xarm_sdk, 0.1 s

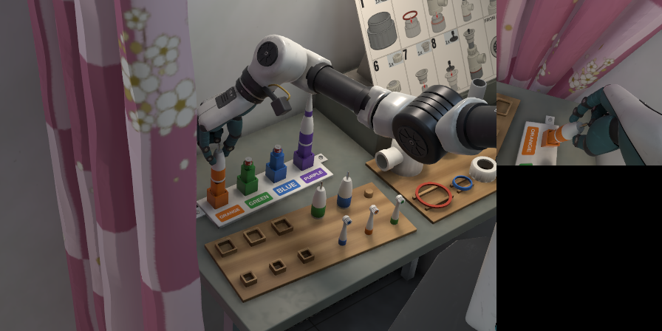R 630 -253 930, 2 1 -100, 70 71 3, 4, tips 6 32 125, 24 58 125, 7 45 69, -10 41 62, -22 41 56. Base. Camera -25 711 1930, 39 -64 -66, -84 -55 4
arm.set_servo_cartesian([629.6, -252.9, 930.5, 178.6, 0.3, 135.5])
arm.set_gripper_position(34)
arm.move_thumb(6.0, 32.4, 124.6)
arm.move_index(24.3, 57.7, 125.5)
arm.move_middle(6.9, 44.8, 69.1)
arm.move_ring(-9.7, 41.4, 62.4)
arm.move_little(-21.9, 40.6, 55.9)
base.move(0.0, 0.0, 0.0)

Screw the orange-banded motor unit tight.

arm.set_servo_cartesian([629.4, -253.0, 929.9, 178.6, 0.3, 135.4])
arm.set_gripper_position(0)
arm.move_thumb(18.1, 42.9, 121.1)
arm.move_index(18.9, 48.1, 121.5)
arm.move_middle(6.9, 44.7, 68.2)
arm.move_ring(-9.8, 41.4, 62.1)
arm.move_little(-21.5, 40.6, 55.1)
base.move(-0.1, -0.1, 0.0)
